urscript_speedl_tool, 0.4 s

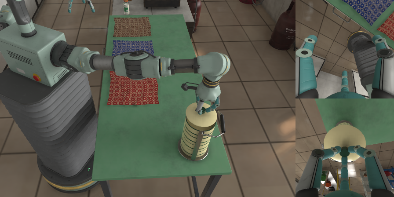R 236 744 619, 0 100 0, 61 0 79, 22, tips 0 -19 146, 16 9 146, -17 9 146. L -404 707 1409, 0 100 0, 90 0 -44, 142, tips 0 82 147, 71 -41 147, -71 -41 147. Base. Camera 1847, 1 74 67, 100 -1 0

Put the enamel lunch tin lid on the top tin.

speedl(in_tool([-0.004, 0.002, 0.018, 0.00, 0.00, 0.00]), a=5) # right
rq_move(242) # right
set_thumb([0.000, 0.000, 0.000]) # right
set_index([0.000, 0.000, 0.000]) # right
set_middle([0.000, 0.000, 0.000]) # right
speedl(in_tool([-0.001, 0.000, -0.001, 0.00, 0.00, 0.00]), a=5) # left
rq_move(0) # left
set_thumb([0.000, 0.000, 0.000]) # left
set_index([0.000, 0.000, 0.000]) # left
set_middle([0.000, 0.000, 0.000]) # left
set_base([0.000, 0.000, 0.000])
